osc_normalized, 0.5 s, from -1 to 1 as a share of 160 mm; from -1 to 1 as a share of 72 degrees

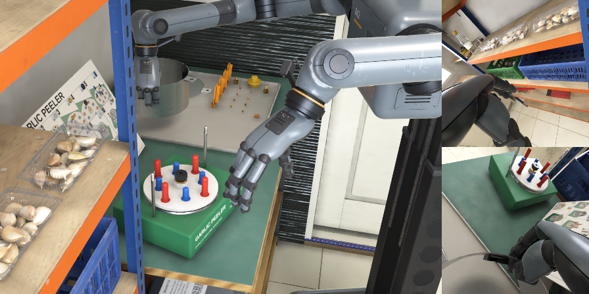R 608 -317 145, -4 -35 -93, 8 93 -36, 0, tips 17 39 122, 24 52 125, 6 54 124, -13 40 59. L 428 430 385, 0 0 -100, -87 -50 1, 96, tips 17 13 122, 29 -106 123, 6 -107 125, -18 -107 121. Base. Camera 592 1201 958, -10 -83 -54, -99 10 3

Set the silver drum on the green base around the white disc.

[0.063, 0.578, 0.561, 0.001, -0.003, -0.369, 1.00, 0.000, 0.000, 0.000, 0.000, 0.000, 0.000, 0.000, 0.000, 0.000, 0.000, 0.003, -0.006, 0.000, 0.000, 0.000, 0.000, 0.000, 0.000, -1.00, 0.000, 0.000, 0.000, 0.000, 0.000, 0.000, 0.000, 0.000, 0.000, 0.000, 0.000, 0.000, 0.000, 0.000, 0.000]
